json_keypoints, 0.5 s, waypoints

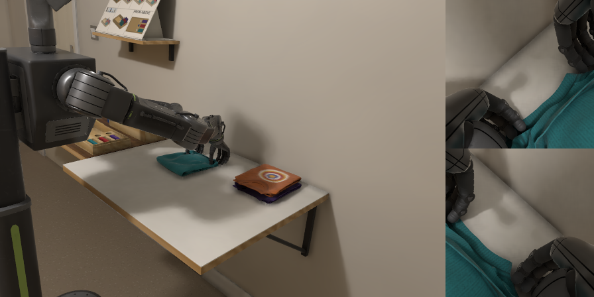R 666 -68 795, -13 10 -99, 99 12 -12, 33, tips 12 17 104, 18 62 106, 3 62 105, -10 62 103, -23 64 92. L 660 50 796, -9 -11 -99, -99 13 8, 46, tips 12 -9 104, 17 -68 105, 4 -67 104, -11 -69 102, -23 -71 92. Base. Camera -352 -1037 1385, 69 63 -35, 69 -72 7
{"right": {"points": [682.2, -80.4, 913.6, 640.2, -71.5, 798.5, 692.1, -65.1, 792.1], "thumb": [12.3, 16.7, 104.3], "index": [17.9, 62.1, 105.5], "middle": [3.4, 61.8, 104.8], "ring": [-10.2, 61.9, 102.6], "little": [-23.3, 64.2, 92.0]}, "left": {"points": [670.4, 62.8, 914.8, 626.8, 54.4, 798.4, 692.5, 45.8, 793.4], "thumb": [12.5, -8.7, 104.3], "index": [17.5, -68.1, 105.2], "middle": [3.6, -67.3, 104.4], "ring": [-10.9, -68.5, 101.7], "little": [-23.5, -70.7, 91.7]}, "base": [0.0, 0.0, 0.000]}

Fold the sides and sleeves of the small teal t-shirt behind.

{"right": {"points": [679.9, -81.5, 909.1, 642.4, -71.4, 794.3, 676.2, -67.4, 788.7], "thumb": [13.0, 24.0, 104.9], "index": [17.9, 49.9, 105.6], "middle": [3.5, 51.9, 105.3], "ring": [-10.2, 49.4, 102.1], "little": [-23.4, 54.7, 92.0]}, "left": {"points": [666.9, 63.4, 909.7, 627.8, 54.6, 793.8, 677.5, 48.0, 788.5], "thumb": [12.2, -15.9, 104.3], "index": [17.4, -57.8, 105.3], "middle": [3.7, -59.1, 104.8], "ring": [-10.9, -59.5, 101.7], "little": [-23.5, -60.1, 91.8]}, "base": [0.0, 0.1, 0.000]}
